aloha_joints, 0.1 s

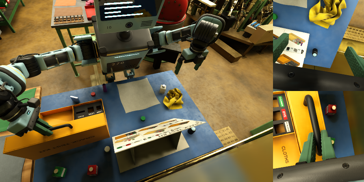R joints 144 60 -91 67 -65 93 -81, 585 -432 285, 28 41 -87, 95 -1 31, 12. L joints 162 41 -100 90 123 -108 51, 470 240 339, 0 0 -100, 0 100 0, 110. Torso joints 375. Base. Camera 864 -199 812, -56 24 -80, 32 95 6
[2.832, 0.717, -1.750, 1.571, 2.142, -1.886, 0.896, 1.00, 2.520, 1.043, -1.585, 1.162, -1.131, 1.623, -1.408, 0.11, 0.375, 0.000, 0.000, 0.000]

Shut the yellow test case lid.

[2.832, 0.718, -1.750, 1.572, 2.142, -1.886, 0.896, 1.00, 2.539, 1.136, -1.564, 1.311, -1.133, 1.616, -1.348, 0.09, 0.375, 0.000, 0.000, 0.000]
